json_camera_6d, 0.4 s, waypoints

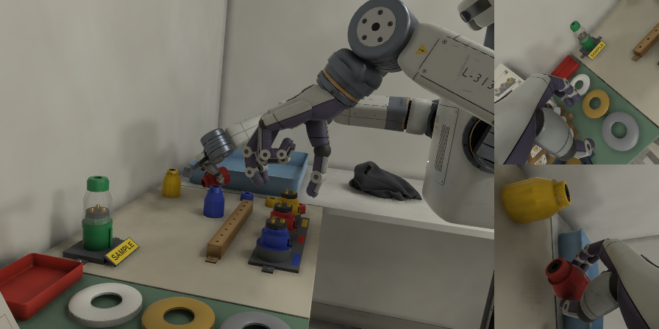R -100 37 1288, 28 64 72, -62 -45 64, 50, tips 16 16 125, 24 81 125, 6 80 125, -9 41 58, -22 41 52. L 54 23 567, -9 97 22, 89 18 -42, 60, tips 15 -10 124, 24 -84 125, 6 -84 125, -10 -40 66, -22 -39 59. Camera 1171, 9 -97 -21
{"right": {"position": [-0.100, 0.037, 1.288], "rotation": [-0.731, 0.627, -0.271, -0.623, -0.449, 0.641], "gripper": 0.050, "thumb": [0.016, 0.016, 0.125], "index": [0.024, 0.081, 0.125], "middle": [0.006, 0.080, 0.125], "ring": [-0.009, 0.041, 0.058], "little": [-0.022, 0.041, 0.052]}, "left": {"position": [0.054, 0.023, 0.567], "rotation": [0.448, -0.153, 0.881, 0.889, 0.180, -0.421], "gripper": 0.060, "thumb": [0.015, -0.010, 0.124], "index": [0.024, -0.084, 0.125], "middle": [0.006, -0.084, 0.125], "ring": [-0.010, -0.040, 0.066], "little": [-0.022, -0.039, 0.059]}}

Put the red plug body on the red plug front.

{"right": {"position": [-0.067, -0.016, 1.234], "rotation": [-0.596, 0.485, -0.639, -0.802, -0.395, 0.448], "gripper": 0.035, "thumb": [0.018, 0.048, 0.116], "index": [0.022, 0.065, 0.123], "middle": [0.006, 0.064, 0.121], "ring": [-0.010, 0.042, 0.057], "little": [-0.021, 0.042, 0.052]}, "left": {"position": [0.055, 0.023, 0.567], "rotation": [0.448, -0.153, 0.881, 0.889, 0.181, -0.421], "gripper": 0.060, "thumb": [0.015, -0.009, 0.124], "index": [0.024, -0.084, 0.125], "middle": [0.006, -0.084, 0.125], "ring": [-0.010, -0.040, 0.066], "little": [-0.021, -0.039, 0.059]}}
